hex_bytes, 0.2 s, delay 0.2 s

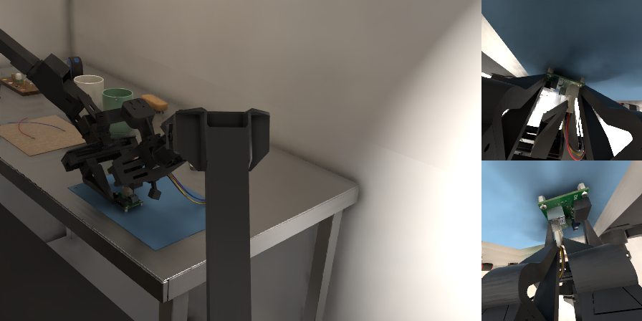R -175 477 931, -55 65 52, -68 2 -73, 5. L -183 503 923, 53 65 -54, 71 1 71, 39. Camera 520, 4 41 91, 100 -9 0

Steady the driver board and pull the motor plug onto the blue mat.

7CD7F97F38047F481AFF58008008008008008007C8
